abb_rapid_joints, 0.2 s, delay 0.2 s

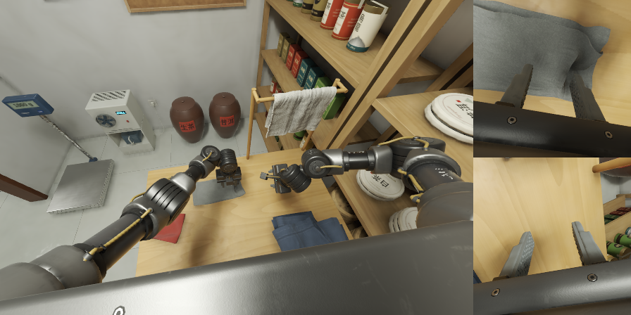R joints 56 44 -98 114 -38 -55 41, 470 -225 938, 49 10 -87, 87 0 49, 51. L joints 41 -13 -40 36 -51 -68 88, 517 -33 846, 0 0 -100, 0 -100 0, 50. Torso joints 938. Base. Head -9 54. Camera 122 -11 1624, 58 -9 -81, -15 -99 0
T_ROB_R: MoveAbsJ [56.3,44.4,-97.7,114.0,-37.9,-55.0,40.8], vmax, fine, tool0;
T_ROB_R: g_MoveTo 51.2;
T_ROB_L: MoveAbsJ [41.4,-13.2,-40.3,35.7,-51.3,-67.9,88.2], vmax, fine, tool0;
T_ROB_L: g_MoveTo 50.1;
Set_torso [938.4];
Set_base [0.0,0.0,0.0];
Set_head [-8.5,54.4];

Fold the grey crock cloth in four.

T_ROB_R: MoveAbsJ [56.4,43.9,-97.1,113.7,-40.0,-54.7,43.9], vmax, fine, tool0;
T_ROB_R: g_MoveTo 48.2;
T_ROB_L: MoveAbsJ [41.2,-12.7,-39.7,36.8,-52.8,-68.1,88.4], vmax, fine, tool0;
Set_head [-8.6,54.3];
